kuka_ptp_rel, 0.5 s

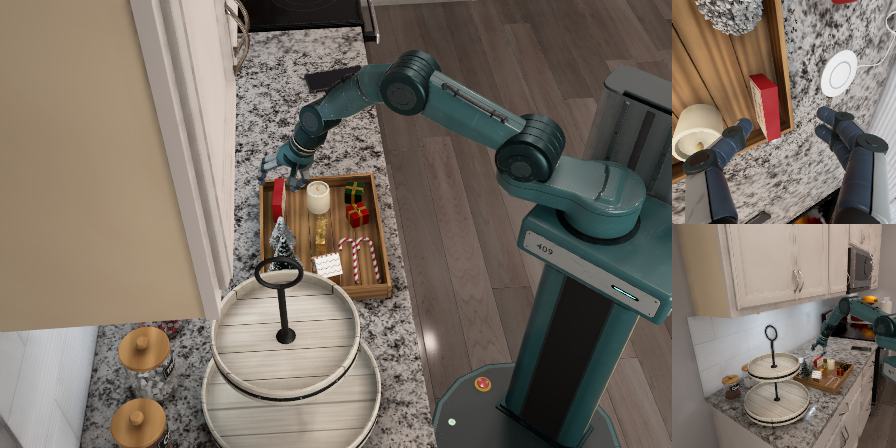R joints 73 3 65 71 17 20 -40, 246 -624 122, 20 -39 -90, 58 -69 43, 57, tips 0 -36 123, 10 36 123, -10 36 123. Torso joints 890. Camera 1059 257 1280, -51 -45 -74, -65 76 -1

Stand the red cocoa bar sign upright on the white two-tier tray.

PTP_REL {A1 0.35, A2 0.13, A3 4.84, A4 -6.86, A5 -1.05, A6 2.04, A7 0.75}
GRIP(57.9)
